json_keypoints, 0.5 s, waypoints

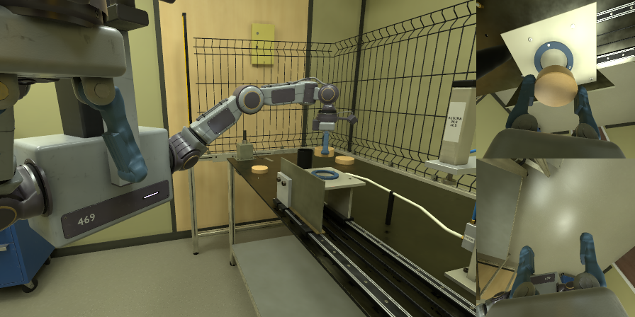R 451 -239 1242, 0 0 -100, 0 -100 0, 72. L 375 556 1111, 0 0 -100, 34 -94 0, 60. Base. Camera 624 -300 1294, -56 79 -25, 82 58 -1
{"right": {"points": [450.6, -239.4, 1361.6, 450.6, -193.5, 1241.6, 450.6, -285.5, 1241.6]}, "left": {"points": [375.4, 556.3, 1230.9, 388.9, 518.6, 1110.9, 361.7, 593.8, 1110.8]}, "base": [0.0, 0.0, 0.000]}

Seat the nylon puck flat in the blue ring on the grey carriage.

{"right": {"points": [450.1, -238.6, 1361.3, 450.1, -192.5, 1241.3, 450.1, -284.5, 1241.2]}, "left": {"points": [374.8, 557.3, 1231.5, 386.8, 523.9, 1111.5, 362.6, 590.6, 1111.5]}, "base": [3.6, -3.4, 0.000]}
